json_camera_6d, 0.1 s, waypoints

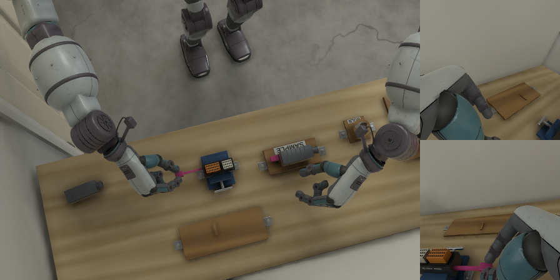R -95 93 1314, 69 2 72, 16 97 -18, 0, tips 21 44 153, 25 73 154, 9 56 78. L 242 113 1269, -70 1 71, 19 -96 19, 19, tips 21 -30 153, 23 -86 155, 9 -54 93. Base. Camera 1368, 0 -19 -98
{"right": {"position": [-0.095, 0.093, 1.314], "rotation": [0.707, -0.238, -0.666, 0.158, 0.971, -0.180], "gripper": 0.000, "thumb": [0.021, 0.044, 0.153], "index": [0.025, 0.073, 0.154], "middle": [0.009, 0.056, 0.078]}, "left": {"position": [0.242, 0.113, 1.269], "rotation": [-0.688, -0.269, -0.673, 0.187, -0.963, 0.194], "gripper": 0.019, "thumb": [0.021, -0.030, 0.153], "index": [0.023, -0.086, 0.155], "middle": [0.009, -0.054, 0.093]}, "base": [0.000, 0.000, 0.000]}

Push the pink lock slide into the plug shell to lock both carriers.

{"right": {"position": [-0.060, 0.083, 1.316], "rotation": [0.700, -0.241, -0.672, 0.160, 0.970, -0.182], "gripper": 0.000, "thumb": [0.024, 0.056, 0.149], "index": [0.026, 0.060, 0.150], "middle": [0.009, 0.056, 0.079]}, "left": {"position": [0.242, 0.114, 1.269], "rotation": [-0.692, -0.270, -0.669, 0.194, -0.963, 0.188], "gripper": 0.019, "thumb": [0.021, -0.030, 0.153], "index": [0.022, -0.085, 0.155], "middle": [0.009, -0.054, 0.093]}, "base": [0.000, 0.000, 0.000]}
